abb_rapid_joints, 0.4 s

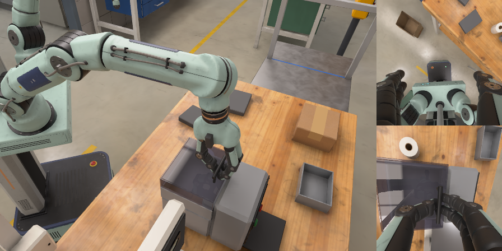R joints 26 38 -18 41 -34 95 -23, 611 -713 227, 13 -12 -98, 70 -69 18, 0, tips 0 -10 177, 15 10 178, -15 10 178. L joints -45 26 1 63 -64 134 85, 450 -22 466, 0 0 -100, 0 -100 0, 152, tips 0 92 177, 15 -91 178, -15 -91 178. Torso joints 510. Camera 375 -1102 805, 25 68 -69, 95 -31 3
T_ROB_R: MoveAbsJ [26.1,38.4,-17.9,40.6,-33.9,94.9,-23.4], vmax, fine, tool0;
T_ROB_R: g_MoveTo 0.0;
T_ROB_R: Set_thumb [0.0,-10.1,177.0];
T_ROB_R: Set_index [15.2,9.6,178.4];
T_ROB_R: Set_middle [-15.2,9.5,178.4];
T_ROB_L: MoveAbsJ [-45.4,25.9,1.3,62.8,-64.5,134.1,84.7], vmax, fine, tool0;
T_ROB_L: g_MoveTo 152.3;
T_ROB_L: Set_thumb [0.0,92.1,176.6];
T_ROB_L: Set_index [15.2,-90.6,178.0];
T_ROB_L: Set_middle [-15.2,-90.6,178.0];
Set_torso [510.4];

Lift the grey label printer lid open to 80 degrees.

T_ROB_R: MoveAbsJ [21.7,28.4,-18.1,56.5,-33.0,81.1,-14.8], vmax, fine, tool0;
T_ROB_R: Set_thumb [0.0,-3.0,173.5];
T_ROB_R: Set_index [15.2,5.8,176.2];
T_ROB_R: Set_middle [-15.2,5.8,176.2];
